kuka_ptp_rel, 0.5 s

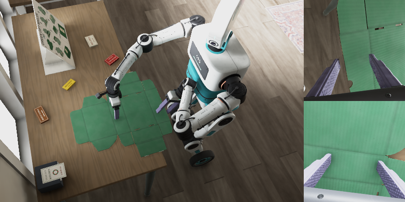R joints 82 2 -93 43 86 -80 -139, 600 -49 17, 2 0 -100, 0 -100 0, 110. L joints 74 16 -110 135 36 -101 32, 323 49 14, 51 0 -86, 86 0 51, 70. Torso joints 342. Base. Camera 754 818 1514, -22 -48 -85, -94 33 6

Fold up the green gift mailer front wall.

R: PTP_REL {A1 -1.14, A2 -1.47, A3 -0.06, A4 -2.87, A5 -0.38, A6 0.75, A7 -1.29}
L: PTP_REL {A1 0.12, A2 0.46, A3 0.07, A4 -0.04, A5 0.05, A6 0.50, A7 -0.33}
